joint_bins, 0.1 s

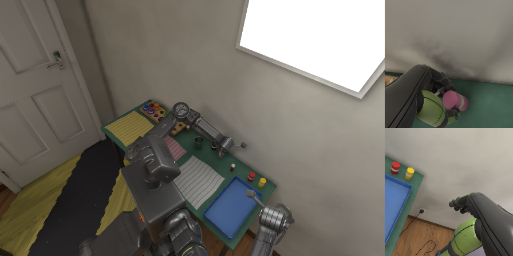R joints 31 119 2 118 114 -73 27, 339 -372 254, 0 0 -100, 100 0 0, 96, tips 15 -12 123, 21 106 124, 4 106 125, -13 107 122, -28 104 102. L joints 111 15 -112 92 -99 97 -52, 519 97 50, 0 0 -100, -58 -82 0, 26, tips 15 -23 124, 23 -66 125, 6 -64 125, -10 -40 60, -21 -40 55. Torso joints 235. Base. Camera -120 -431 1076, 42 55 -72, 83 -56 5

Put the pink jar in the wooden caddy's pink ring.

128 128 128 128 128 128 128 255 128 128 128 128 128 128 128 128 128 128 128 128 128 128 128 129 128 129 127 129 129 127 31 128 128 128 128 128 128 128 128 128 128 128 128 128 128 128 128 128 128 128
